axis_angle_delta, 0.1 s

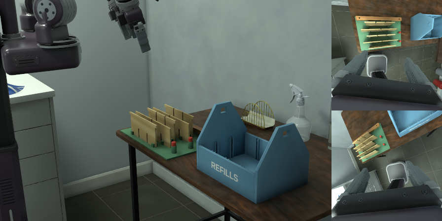R 304 -260 486, 34 25 -90, -9 -95 -30, 94. L 418 164 446, 26 -30 -92, -13 -95 28, 94. Base. Camera -195 -1587 701, 38 87 -30, 91 -41 -3

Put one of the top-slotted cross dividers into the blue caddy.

right position: -0.2 0.1 0.1
left position: -0.2 0.1 0.1; rotation: 0.05 -0.96 0.27 0.1
base: 0.6 -0.4 0.3
